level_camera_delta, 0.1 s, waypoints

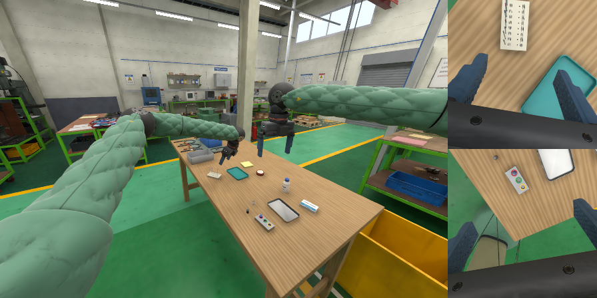R 196 242 552, 0 100 0, 97 0 25, 110. L 4 445 882, -35 91 23, 56 1 83, 76. Camera 584, 0 38 92, 100 0 0

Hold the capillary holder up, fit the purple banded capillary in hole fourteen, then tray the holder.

R499501500501538500500 L494541507501483500500
